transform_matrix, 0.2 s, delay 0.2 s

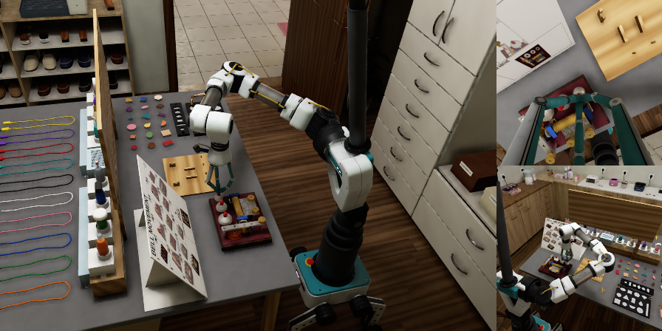R 507 -106 100, 1 0 -100, -87 -50 0, 0, tips 0 -4 199, 4 3 199, -6 3 199. Base. Camera 757 982 1228, -23 -71 -67, -96 26 6
matrix: 0.500 -0.866 0.006 0.507 -0.866 -0.501 -0.003 -0.106 0.006 -0.004 -1.000 0.100; gripper: 0.000; thumb: 0.000 -0.004 0.199; index: 0.004 0.003 0.199; middle: -0.006 0.003 0.199
base: 0.000 0.000 0.000

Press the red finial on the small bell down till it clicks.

matrix: 0.501 -0.865 0.004 0.507 -0.865 -0.501 -0.003 -0.103 0.004 -0.002 -1.000 0.104; thumb: 0.000 0.003 0.197; index: -0.007 -0.004 0.196; middle: 0.004 -0.003 0.196
